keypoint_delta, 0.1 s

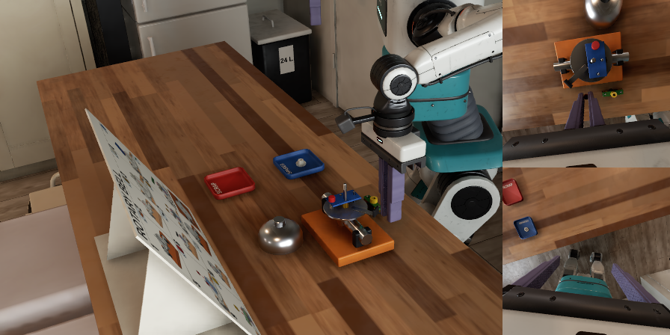R 112 450 1504, 0 100 0, 7 0 100, 128. L 191 661 950, 0 100 0, -36 0 93, 11. Base. Camera 1616, -5 50 87, 100 9 0

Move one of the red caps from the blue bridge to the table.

R500500500 L503520500504501490496501510 B500500500
